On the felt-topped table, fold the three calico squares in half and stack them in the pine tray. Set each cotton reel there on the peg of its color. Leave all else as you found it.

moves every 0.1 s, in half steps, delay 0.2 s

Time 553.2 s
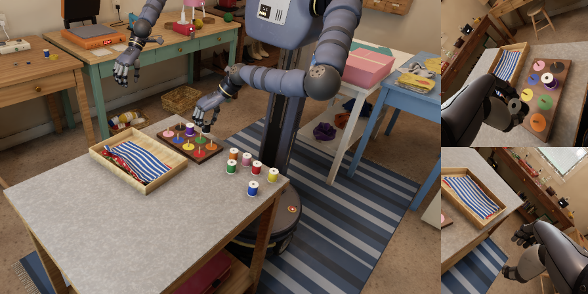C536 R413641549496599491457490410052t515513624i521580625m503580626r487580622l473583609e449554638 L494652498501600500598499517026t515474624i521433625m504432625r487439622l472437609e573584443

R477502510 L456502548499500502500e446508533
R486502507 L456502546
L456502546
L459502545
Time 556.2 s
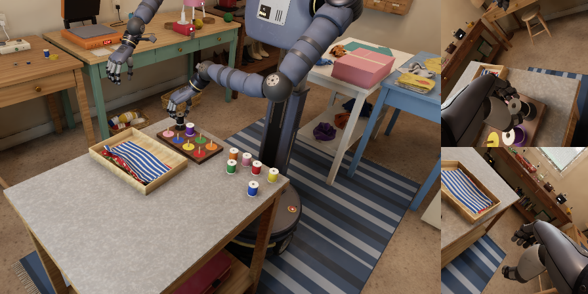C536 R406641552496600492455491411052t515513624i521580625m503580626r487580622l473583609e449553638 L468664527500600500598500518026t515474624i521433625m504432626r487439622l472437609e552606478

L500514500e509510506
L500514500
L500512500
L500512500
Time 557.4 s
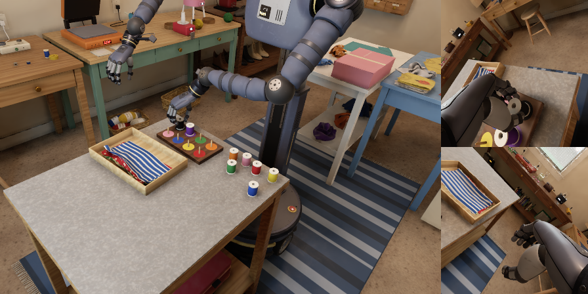C536 R406641552496600492455491411052t515513624i521580625m503580626r487580622l473583609e449554638 L468669527500600500598500518026t515474624i521434625m504433626r487439622l472437609e554609481

Lt500502500i500497500m500497500r500497500l500497500
Lt500503500i500496500m500496500r500495500l500495500
Lt500508500i500492500m500492500r500489500l500489500
Li500492500m500492500r500489500l500487500
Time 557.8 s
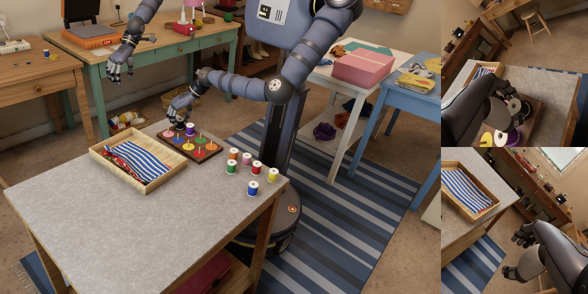C536 R406641552496600492455491411052t515513624i521580625m503580626r487580622l473583609e449554638 L468670527500600500598500518032t515477624i521430625m504430626r487435622l472434609e554609481

Lr500489500l500489500
Lm500498500r500494500
hold
L500498500
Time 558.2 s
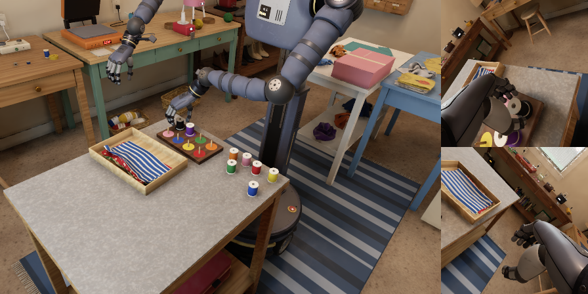C536 R406641552496600492455491411052t515513624i521580625m503580626r487580622l473583609e449554638 L468670527500600500598500518047t515484624i521423625m504422626r487422622l472420610e554609481

L500492500
L500484500
L502478501
L502472499
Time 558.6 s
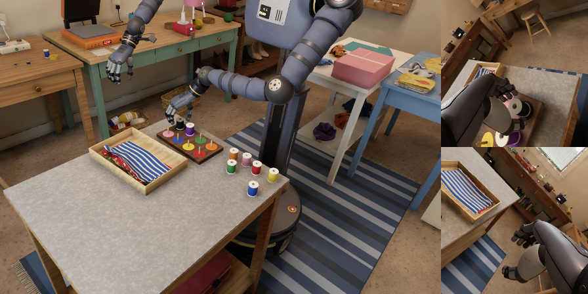C536 R406641552496600492455491411052t515513624i521580625m503580626r487580622l473583609e449554638 L468667527500600500598500518047t515484624i521423625m504422626r487422622l472420610e554608480

L505468495
L512470487
L523474475
L534480466e527488455
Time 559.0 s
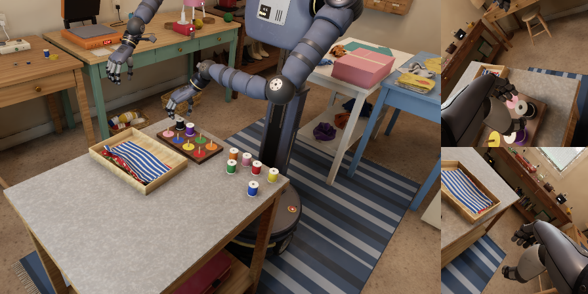C536 R406641552496600492455491411052t515513624i521580625m503580626r487580622l473583609e449554638 L469661526500600500598500518047t515484624i521423625m504422626r487422622l472420610e555607477

L541486457e534486449
L542492453e540488451
L542498453e544492454
L542500453500500500500e545492456
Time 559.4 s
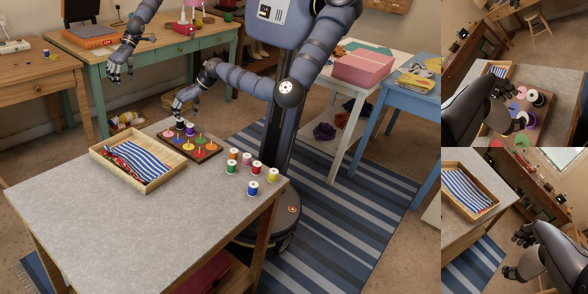C536 R406641552496600492455491411052t515513624i521580625m503580626r487580622l473583609e449553637 L477657517500600500598500518047t515484624i521423625m504422626r487422622l472420610e562605468

L542502453e548490459
L542504453e548486461
L542506451e549484464
L542504451e549484464
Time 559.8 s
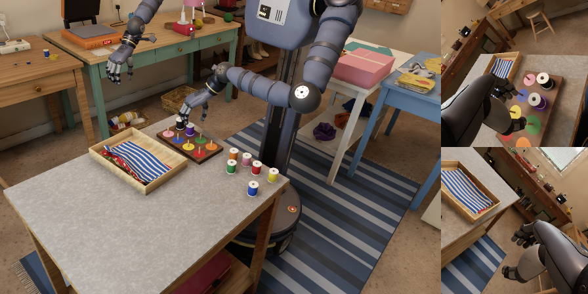C536 R406641552496600492455491411052t515513624i521580625m503580626r487580622l473583609e449554638 L485657508500600500598500518047t515484624i521423625m504422626r487422622l472420610e570604461

L542504453500498500500e551482466
L542504453
L544504454
L544506452
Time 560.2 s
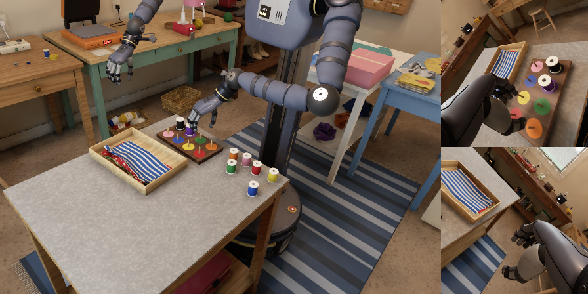C536 R406641552496600492455491411052t515513624i521580625m503580626r487580622l473583609e449554638 L494657498500600500598500519047t515484624i521423625m504422626r487422622l472420610e581602454

L542506451
L542506451
L542506453e550470476
L542508453e548468478
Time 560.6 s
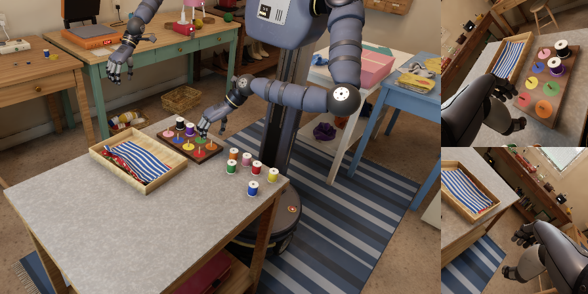C536 R406641552496600492455491411052t515513624i521580625m503580626r487580622l473583609e449554637 L504658486500600500598500519047t515484624i521423625m504422626r487422622l472420610e596597447

L541508455e549468480
L541508455
L539510455
L536512460
